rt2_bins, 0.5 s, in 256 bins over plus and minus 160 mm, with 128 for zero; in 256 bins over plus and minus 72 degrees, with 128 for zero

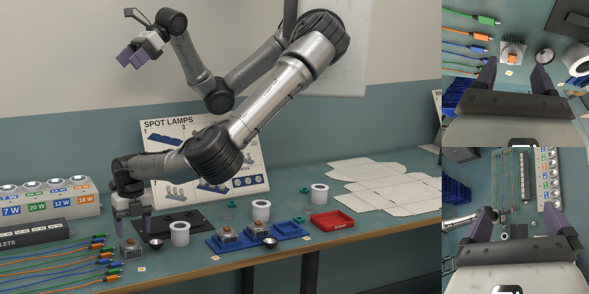R 555 8 493, 63 50 -60, 56 -82 -10, 94. L 506 233 79, -1 0 -100, -86 -51 1, 63. Base. Camera 168 1526 746, 8 -95 -31, -100 -8 1

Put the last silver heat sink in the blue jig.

0 128 128 128 128 128 128 0 131 129 121 128 128 128 83 128 128 128
